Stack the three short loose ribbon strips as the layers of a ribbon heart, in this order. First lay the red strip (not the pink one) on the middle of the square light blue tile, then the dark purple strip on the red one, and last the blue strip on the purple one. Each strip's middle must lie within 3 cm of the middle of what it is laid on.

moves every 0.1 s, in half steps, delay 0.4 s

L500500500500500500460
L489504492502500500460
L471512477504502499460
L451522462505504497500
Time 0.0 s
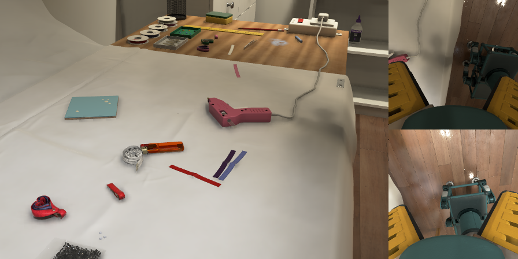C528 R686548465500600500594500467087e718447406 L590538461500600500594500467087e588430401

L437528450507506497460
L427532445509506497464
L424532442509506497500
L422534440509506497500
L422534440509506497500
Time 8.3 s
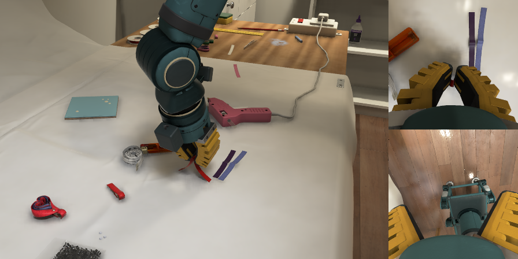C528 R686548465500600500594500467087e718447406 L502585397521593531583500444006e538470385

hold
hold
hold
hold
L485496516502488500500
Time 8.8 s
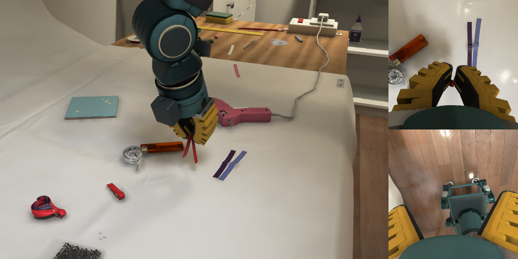C528 R686548465500600500594500467087e718447406 L501579399521593531583500444006e541466385

L471492534504474499500
L463490543505468497500
L461490543504466499500
L459490544504464499500
L461492547504464499500
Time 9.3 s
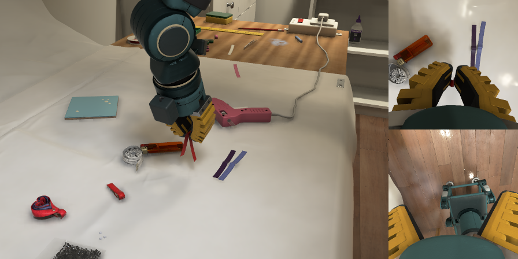C528 R686548465500600500594500467087e718447406 L497578402518592534588500453006e540467386

L459494546504464501500
L459494544506464501500
L459494546506464501500
L458494548506464501500
L461496547504466501500
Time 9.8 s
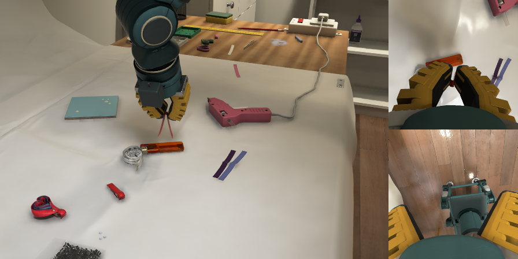C528 R686548465500600500594500467087e718447406 L486576415507590542599500484006e540469390

L461498545504466501500
L459498546506464503500
L459500544506464503500
L461500545504466503500
L459500546504466503500
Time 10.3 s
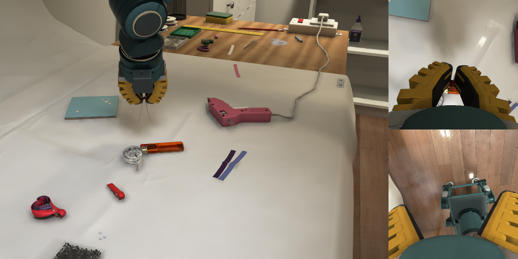C528 R686548465500600500594500467087e718447406 L475574428492588546598499518006e539473395

L459500546504464503500
L459500546503464505500
L459500546503464505500
L459500544503464505500
L459502546503464505500
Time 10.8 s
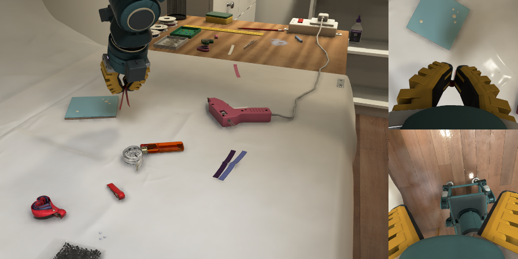C528 R686548465500600500594500467087e718447406 L463574440475586544587500550006e539479403

L459506546503464505500
L459510544503464505500
L463516541503466505500
L473532530501474504500
L483546518501484504500
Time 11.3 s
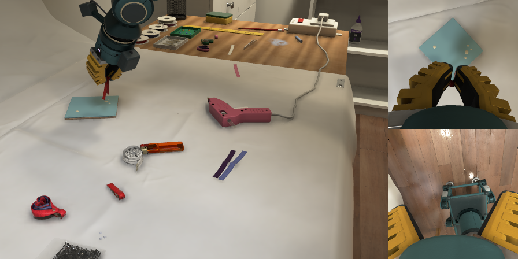C528 R686548465500600500594500467087e718447406 L452575453458584535565500576006e542491416

L489548506
L493542503500498500500
L494538501
L494532501
L496526501
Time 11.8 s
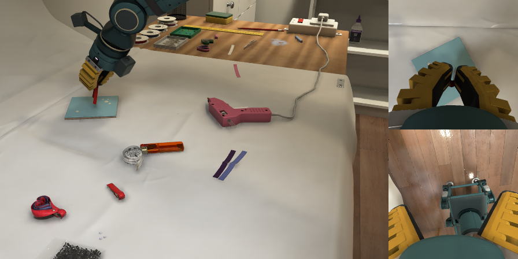C528 R686548465500600500594500467087e718447406 L445584460449582528548500588006e543510421

L498518502
L498510502
hold
hold
hold
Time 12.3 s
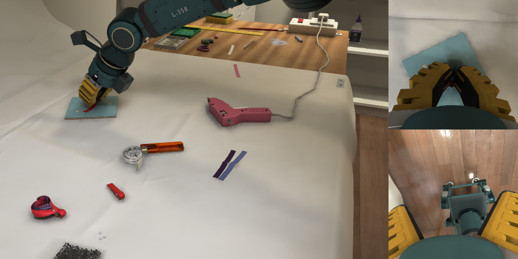C528 R686548465500600500594500467087e718447406 L444592461450582527547500588006e542522418

L500500500500500500512
hold
hold
hold
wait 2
L502492500
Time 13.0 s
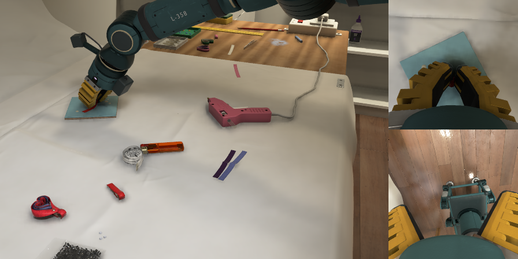C528 R686548465500600500594500467087e718447406 L444592461450582527548500588011e542523417

L502478498
L504462499
L507454495
L511456494
L513466492
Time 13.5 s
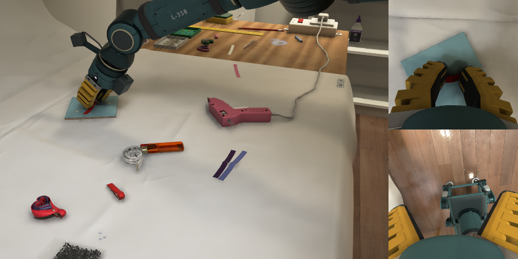C528 R686548465500600500594500467087e718447406 L444590461450582527548500588020e542520419

L511478494
L507490497
hold
hold
hold
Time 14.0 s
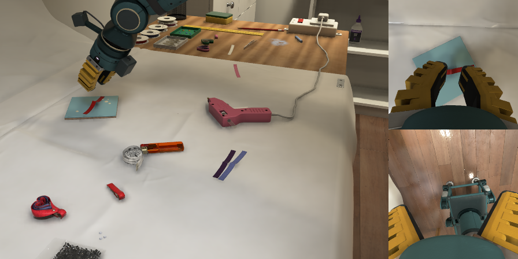C528 R686548465500600500594500467087e718447406 L447580459449582527548500588020e544504422

L517500484e507472507
L537500467498498498500e511440506
L556498450497498495500
L570500440497498493500
L579500435497496491500
L583502432495496491500
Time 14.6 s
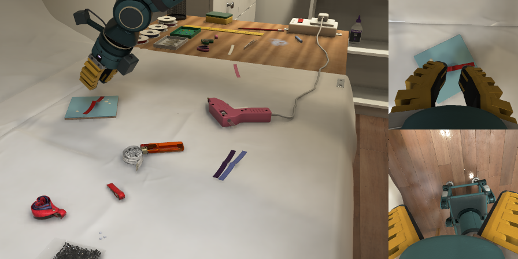C528 R685548465500600500594500467087e718447407 L450580457450582527547500588020e545496423

L583502432495498491500
L583504430495498491500
L581502429497498491500
L583502430497498491500
L581500431497498491500
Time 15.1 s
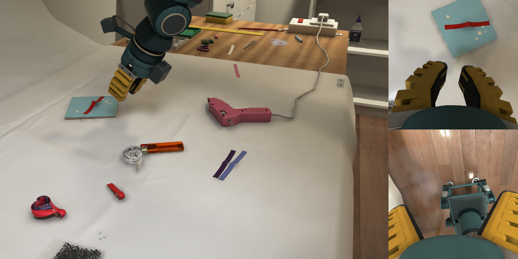C528 R686548465500600500594500467087e718447407 L470580440454586523545500589020e545473409

L581502431497496491500
L579504431497496491500
L579510433497498491500
L569522442497498491500
L556536452497496493500e490514470
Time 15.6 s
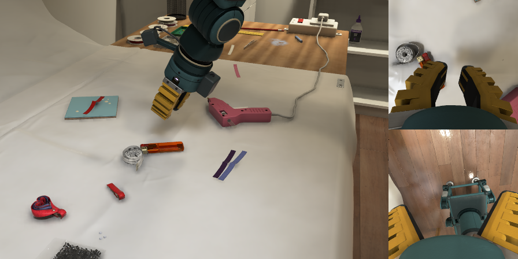C528 R686548465500600500594500467087e718447407 L493580422460589519544500590020e543462383

L535542469e485524490
L516538486498500498500e483526504
L505522495e491516507
Le497506504
L500500500
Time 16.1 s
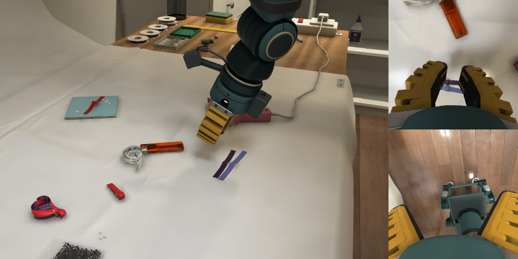C528 R686548465500600500594500467087e718447406 L511586406465592516541500591020e541463372

hold
L500504500
L502516498
L502526498
L500524500500498500500
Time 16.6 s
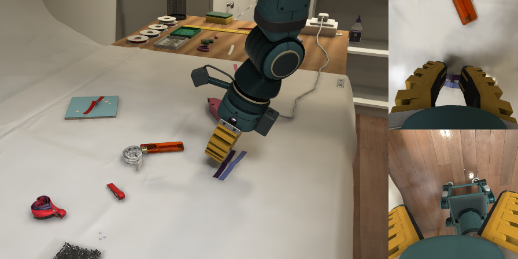C528 R686548465500600500594500467087e718447406 L513590405465593515541500591020e540465373

L500516500
L500508500
hold
hold
L500504500500500500490
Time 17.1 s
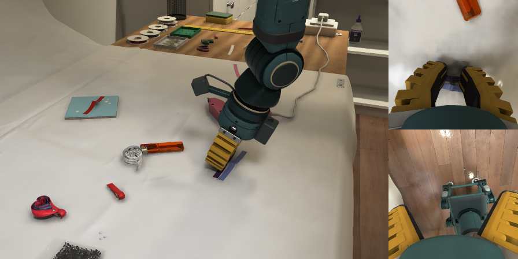C528 R686548465500600500594500467087e718447406 L513595405465593515541500591020e537469373

L500504500500500500490
L500504500500500498490
L500504500500500498491
L500502500500500500494
hold
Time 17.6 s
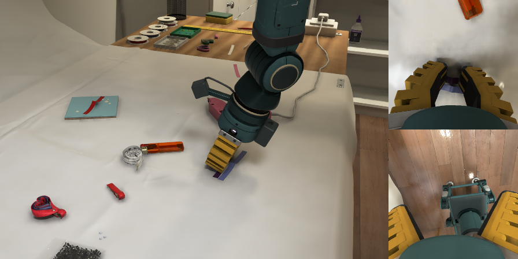C528 R686548465500600500594500467087e718447406 L513595405465593515540500591018e537470373

hold
hold
hold
L500502500500500500496
hold
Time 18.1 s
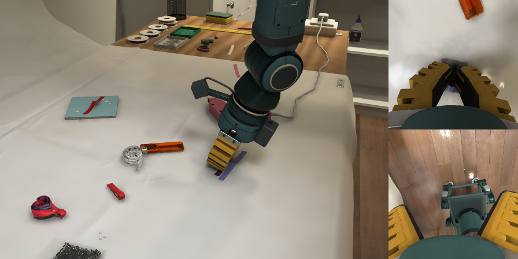C528 R686548465500600500594500467087e718447406 L513595405466593515540500591006e537469373

L500502502500500500507
hold
hold
hold
hold
L500488502
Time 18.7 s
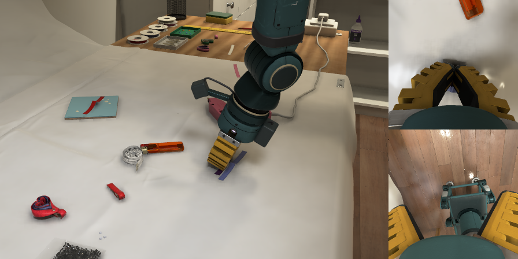C528 R686548465500600500594500467087e718447406 L513595405466593515540500592006e537469373

L500472502
L500452502
L497440504
L493442505
L491456507
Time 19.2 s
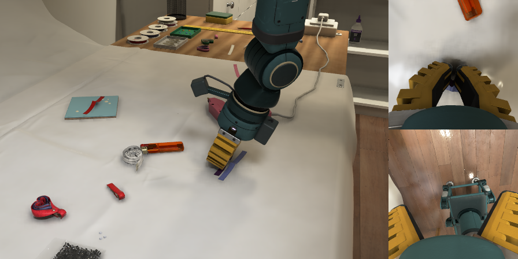C528 R686548465500600500594500467087e718447406 L513592405466593515540500591006e539466373

L493476505
hold
hold
hold
hold
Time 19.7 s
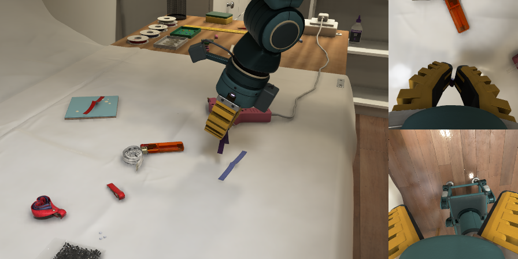C528 R686548465500600500594500467087e718447407 L511579406466593515540500592006e547455377

hold
L481494515502500502500
L458490534503498505500
L440486550503494507500e500508540
L428484560503492509500e502510555
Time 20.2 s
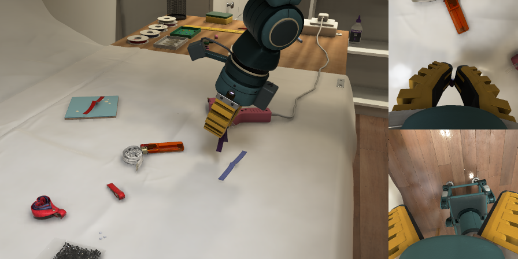C528 R686548465500600500594500467087e718447406 L511579406466593515540500591006e547455377

L419484567502492510500
L419488569502492510500
L421492567502492510500
L423494565502492510500
L424496563504494511500
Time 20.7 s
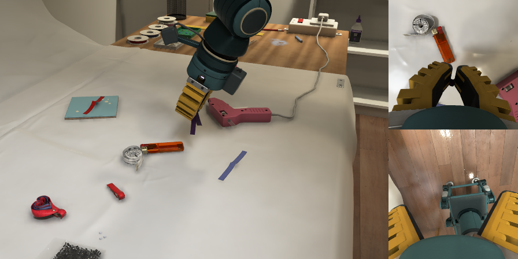C528 R686548465500600500594500467087e718447406 L492575422458589516535500594006e547457390

L423498565504494511500
L424500561502492510500
L423498567502492510500
L426500562500492510500
L431502554500492510500
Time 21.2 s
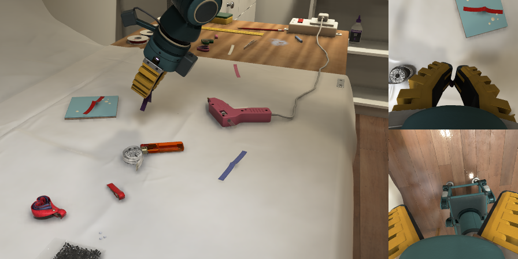C528 R686548465500600500594500467087e718447406 L473574438450585516529499596006e551469417

L436506551502494510500
L441512546503494509500
L451526531501494506500
L465542517501496506500
L477550505
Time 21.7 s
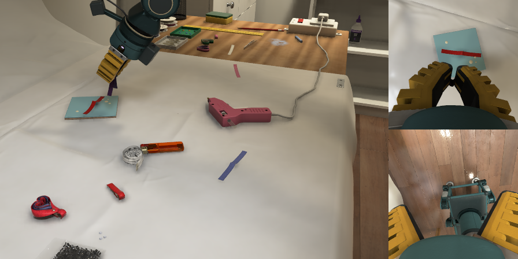C528 R686548465500600500594500467087e718447406 L453574455442580514523500597006e555495434

L484552500
L488546496
L490540497
L492530499
L494524499
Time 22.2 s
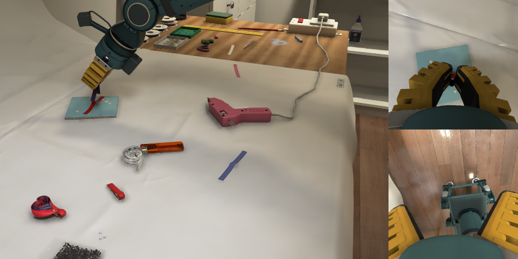C528 R686548465500600500594500467087e718447406 L445584461438578513521500598006e550516430

L496516499
hold
hold
L500500498500500500511
hold
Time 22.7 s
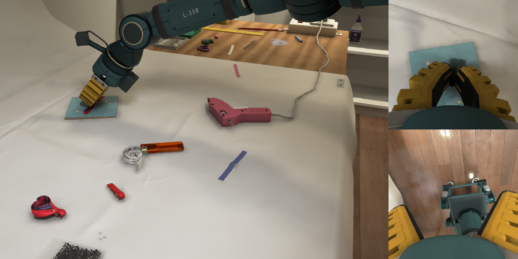C528 R686548465500600500594500467087e718447406 L443592461438578513520500598006e547526424

hold
hold
hold
L500490500
L500476500
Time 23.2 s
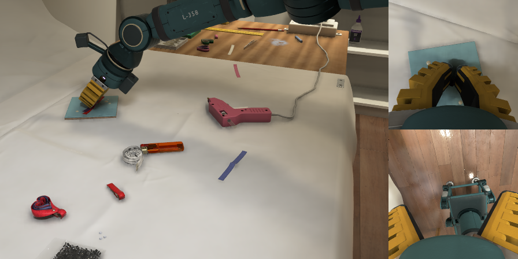C528 R686548465500600500594500467087e718447407 L443592461438578513520500598016e547526424

L504462501
L510454500
L512456498
L515466496
L513478496
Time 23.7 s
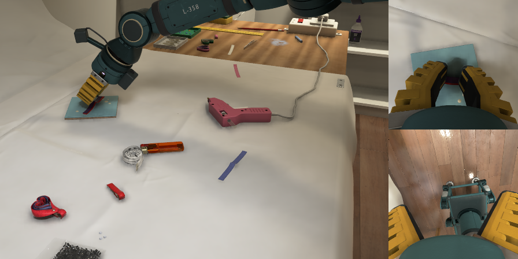C528 R686548465500600500594500467087e718447407 L443587461438578513520500598019e548521427

hold
hold
hold
hold
L519498483500502498500
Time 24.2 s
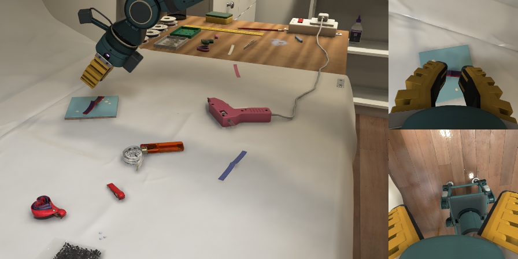C528 R686548465500600500594500467087e718447407 L446579460438578513520500598019e552509432

L540498466499504496500
L560498450499506494500e511404496
L576502439498510490500e497388467
L573504442498510490500
L567502447497508491500
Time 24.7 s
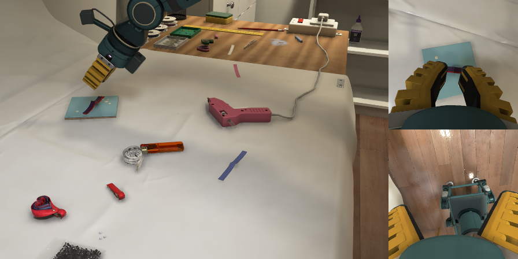C528 R686548465500600500594500467087e718447407 L450579456440578514522500598019e553501433

L562504449497506491500
L562504449497508491500
L560500448497508491500
L562500449497508491500
L576502439498510490500
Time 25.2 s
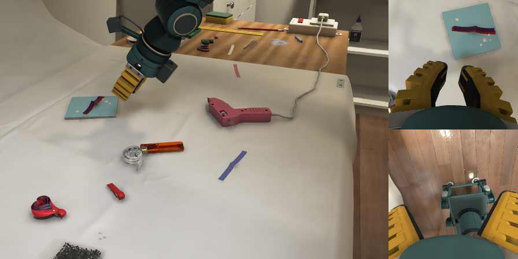C528 R686548465500600500594500467087e718447406 L470580442447583516529500596019e548476416

L581502431498510490500
L583500430498510490500
L583502432498510490500
L583506430496510489500
L581514429496510489500
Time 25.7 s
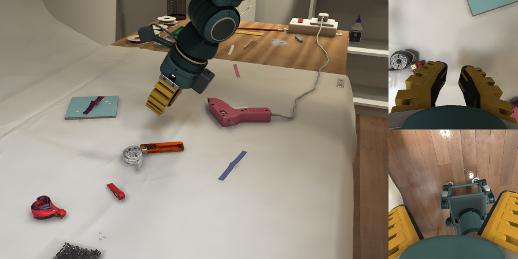C528 R686548465500600500594500467087e718447406 L490580426455587518538501592019e543463391

L572528440497508491500
L556540452497506491500
L532542473497506493500e482528487
L514534488
L503518496
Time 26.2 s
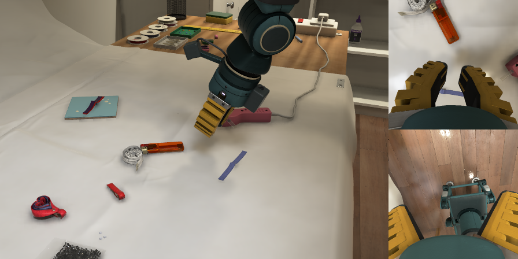C528 R686548465500600500594500467087e718447406 L512583408464591519547500588019e544459375

hold
L500500500
hold
L500506500
L500518500
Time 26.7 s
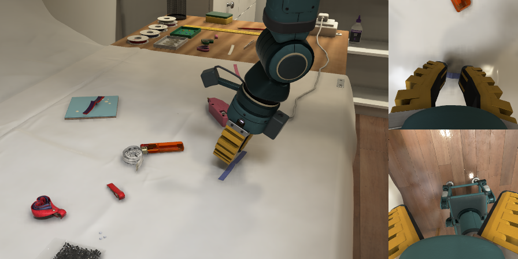C528 R686548465500600500594500467087e718447406 L517590404467593519549500587019e540464373

L500526500
L500524500
L500514500
hold
hold
hold
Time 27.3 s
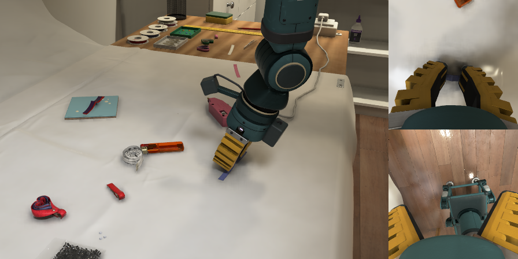C528 R686548465500600500594500467087e718447406 L516594404467593519549500587019e538468372

L500502500500498500490
L500504500500498500490
L500504500500500500490
hold
L500502500500500500491
L500502500500500500494
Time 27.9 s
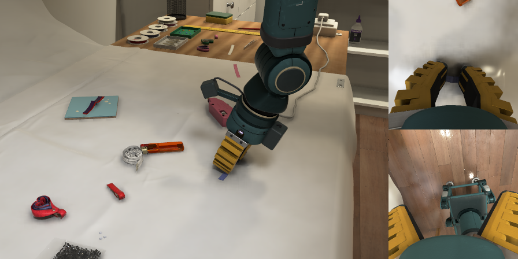C528 R686548465500600500594500467087e718447406 L516595404467593518549500587019e538469373

L500502500500500500497
hold
hold
hold
hold
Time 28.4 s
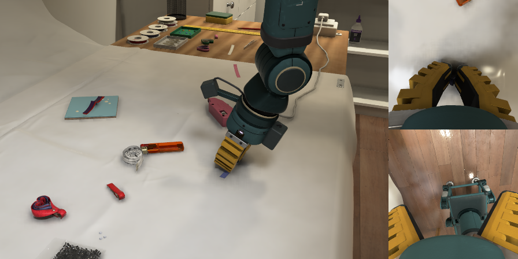C528 R686548465500600500594500467087e718447406 L516595404467593518549500587005e538469373

hold
L500488500
L500472500
L498452502
L496440501
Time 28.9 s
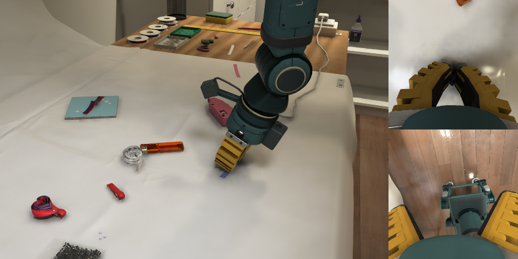C528 R686548465500600500594500467087e718447406 L517595404467593518549500587007e538469373

L493444505
L493454507
L493474505
hold
hold
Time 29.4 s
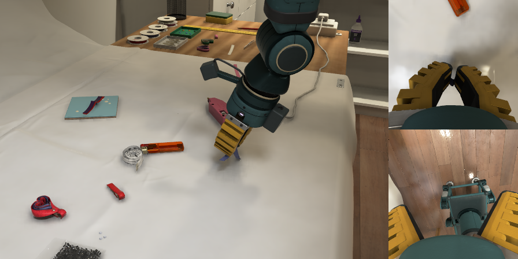C528 R686548465500600500594500467087e718447406 L516584404467593518549500587006e545457375

hold
hold
hold
L483496516502498500500
L464490535501496504500
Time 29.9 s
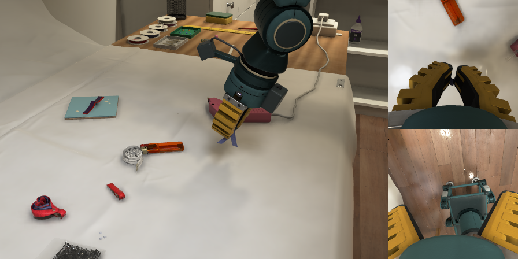C528 R686548465500600500594500467087e718447406 L515579405467593518549500587006e547454376

L448486553503492507500
L436484563505490509500
L429484566505490509500
L427486568503490509500
L423488569502490510500
L421492569504490511500
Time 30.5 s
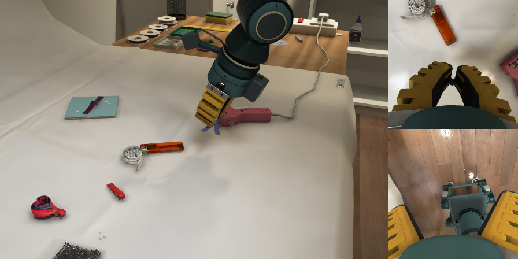C528 R686548465500600500594500467087e718447406 L504576416462591519544500590006e548455385

L419496565504488511500
L419498565502488510500
L421500565502490510500
L419500567502490510500e526574599
L422500559502490510500e523584588
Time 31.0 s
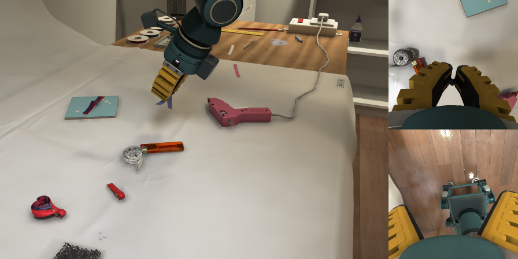C528 R686548465500600500594500467087e718447406 L482574434453586518535500594006e549462406

L426498562502490510500e519592574
L433502553502490510500e506596552
L438506547502492510500e499596532
L441514540501492508500
L448522535501492506500
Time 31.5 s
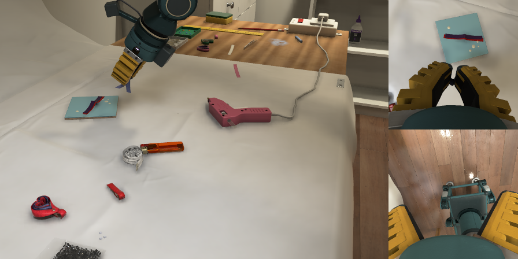C528 R686548465500600500594500467087e718447406 L461573452444581515526500597006e555484430

L463538517501494506500
L476550500
L481550489
L486546488
L488538488
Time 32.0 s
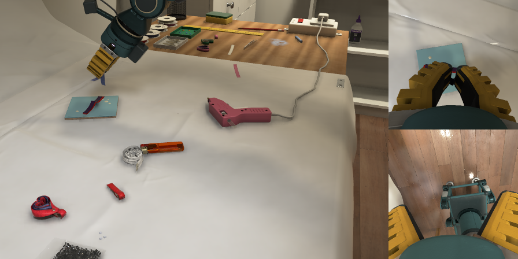C528 R686548465500600500594500467087e718447406 L447578464438577512520500598006e553509434

L489532490
L491524493
L495518495
L499510496
hold
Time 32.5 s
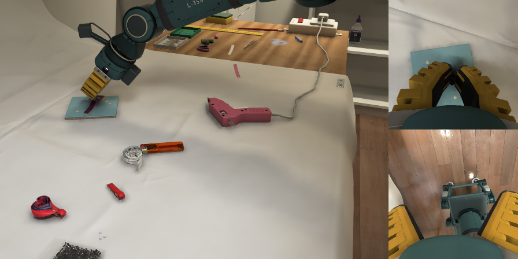C528 R686548465500600500594500467087e718447406 L444589461437577512519500598006e549522427

hold
L500500500500500500511
hold
hold
hold
hold
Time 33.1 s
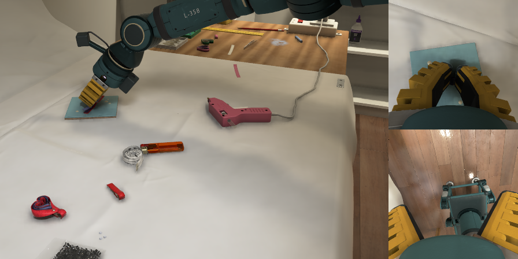C528 R686548465500600500594500467087e718447406 L443591461437577512519500598006e548525426

hold
L497498506494496501500
L495496509488494502500
L501504506488496502500e476548448
hold
